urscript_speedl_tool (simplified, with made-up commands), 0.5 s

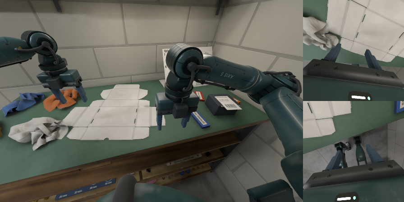R 69 271 224, 1 100 0, 99 -1 13, 74. L -327 254 342, 0 100 1, 99 0 12, 74. Base. Camera 1249, 0 61 80, 100 0 0

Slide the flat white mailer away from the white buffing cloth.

right: speedl(in_tool([0.245, -0.092, 0.055, -0.01, 0.04, 0.20]), a=5)
right: rq_move(228)
left: speedl(in_tool([0.068, -0.093, 0.096, 0.00, 0.04, 0.20]), a=5)
left: rq_move(228)
set_base([0.000, 0.000, 0.000])
